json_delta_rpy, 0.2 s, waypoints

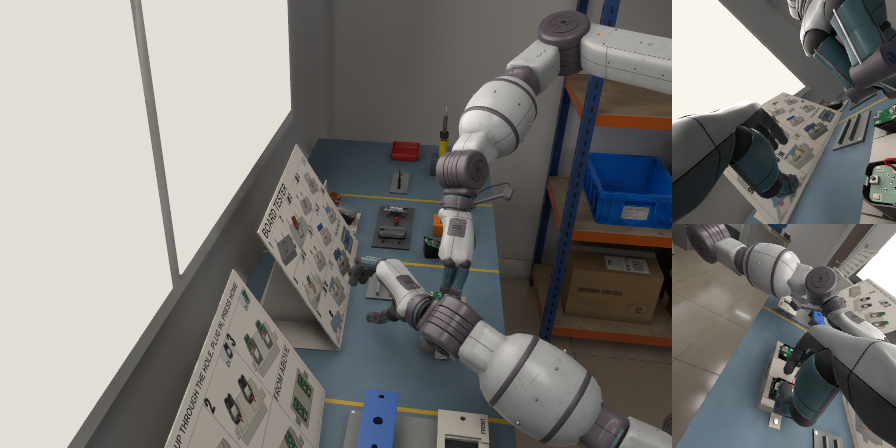R 654 -47 870, -1 -1 -100, 12 99 -1, 6, tips 24 39 134, 26 77 135, 9 54 93. L 829 30 889, 59 -40 -70, -40 61 -68, 57, tips 21 -19 153, 30 -97 155, 5 -97 154. Base. Camera 709 1095 1660, 15 -86 -49, -99 -17 0

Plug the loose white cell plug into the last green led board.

{"right": {"position": {"x": 1.5, "y": 2.9, "z": 2.0}, "rotation": {"roll": -0.6, "pitch": -4.5, "yaw": 2.5}, "thumb": {"thumb_x": -0.1, "thumb_y": 0.1, "thumb_z": 0.1}, "index": {"index_x": -0.2, "index_y": -0.2, "index_z": 0.0}, "middle": {"middle_x": 0.0, "middle_y": 0.3, "middle_z": -0.6}}, "left": {"position": {"x": 0.0, "y": 0.0, "z": -0.1}, "thumb": {"thumb_x": 0.0, "thumb_y": -0.1, "thumb_z": 0.0}, "index": {"index_x": 0.0, "index_y": 0.2, "index_z": 0.0}, "middle": {"middle_x": 0.0, "middle_y": -0.3, "middle_z": 0.7}}, "base": {"forward": 0.1, "left": -0.1, "turn_left": 0.0}}
